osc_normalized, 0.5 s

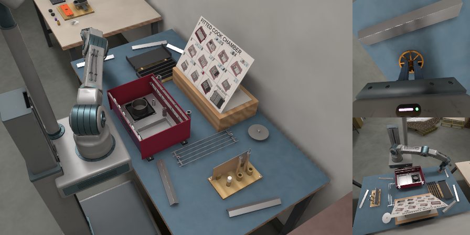R 245 669 33, 0 0 -100, 97 -24 0, 12. Base. Camera -10 -899 1252, 30 61 -74, 89 -45 0

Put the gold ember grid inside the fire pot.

[0.101, -0.441, 0.393, 0.001, -0.005, -0.112, 1.00, 0.000, 0.000, 0.000]
